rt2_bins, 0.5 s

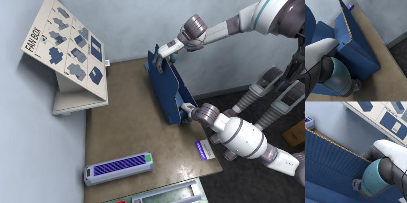R 591 -345 275, 15 -5 -99, 94 -32 16, 0, tips 19 53 149, 32 72 154, 7 75 155. L 572 -145 23, 20 -9 -98, 19 98 -5, 9, tips 20 -48 152, 30 -76 152, 6 -78 152. Base. Camera 967 203 846, -29 -54 -79, -86 51 -3

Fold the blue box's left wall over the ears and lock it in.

0 128 128 128 128 128 128 209 129 114 130 128 138 128 128 136 128 128 128 128 128 128 128 255 128 128 128 128 128 128 128 128 128 128 128 128
